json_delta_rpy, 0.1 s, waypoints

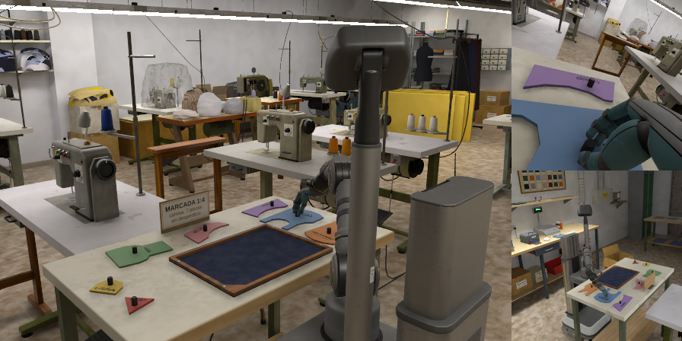R 537 -342 861, 19 31 -93, 86 -51 0, 17, tips 13 25 104, 19 54 105, 5 54 105. Base. Camera -521 868 1428, 70 -67 -25, -69 -72 -1

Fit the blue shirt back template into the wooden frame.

{"arm": {"position": {"x": 0.3, "y": 0.0, "z": -0.5}, "rotation": {"roll": 0.1, "pitch": -0.1, "yaw": -0.1}, "grip": 0.08, "thumb": {"thumb_x": 0.4, "thumb_y": 6.2, "thumb_z": -0.5}, "index": {"index_x": -1.1, "index_y": -6.0, "index_z": -2.1}, "middle": {"middle_x": -0.5, "middle_y": -5.9, "middle_z": -1.9}}, "base": {"forward": 0.1, "left": -0.8, "turn_left": 0.0}}
